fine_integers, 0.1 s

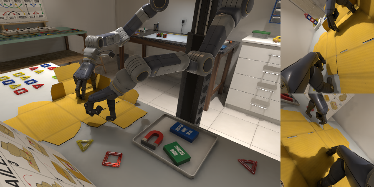R 589 -186 815, 2 0 -100, 90 44 2, 91, tips 15 -9 123, 24 98 126, 6 96 124, -10 40 63, -21 39 57. L 678 35 821, 26 7 -96, -49 87 -7, 30, tips 16 -16 107, 16 -78 107, 6 -44 74, -10 -41 66, -22 -39 60. Base. Camera 961 498 1209, -65 -60 -47, -69 72 3
58888,-18625,81511,16505,26536,248,9088,1456,-884,12319,2362,9795,12558,604,9613,12406,-980,4018,6253,-2094,3906,5658,67799,3480,82132,-7354,27702,-55,2995,1576,-1596,10712,1592,-7804,10749,621,-4378,7396,-995,-4052,6600,-2164,-3911,5951,0,0,0

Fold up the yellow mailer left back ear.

58477,-18804,79449,16520,26637,252,7629,1503,-323,12491,2358,9828,12570,602,9718,12502,-978,4037,6334,-2101,3924,5744,67954,3343,82037,-7351,27718,-27,2961,1628,-1565,10711,1586,-7740,10813,624,-4377,7439,-1005,-3986,6573,-2122,-3920,5913,1,5,2
